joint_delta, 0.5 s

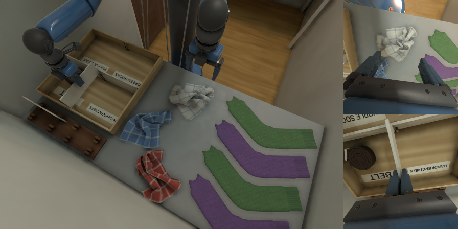R joints -7 12 87 0 -99 5, 508 -165 127, 0 0 -100, -3 100 0, 9. L joints 20 -23 136 0 -113 -20, 268 284 206, 0 0 -100, 0 100 0, 94. Torso joints 782. Base. Camera 647 399 731, -31 -22 -93, -49 87 -4

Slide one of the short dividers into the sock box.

R500499481500520500492 L500500501500500500500 B500500500
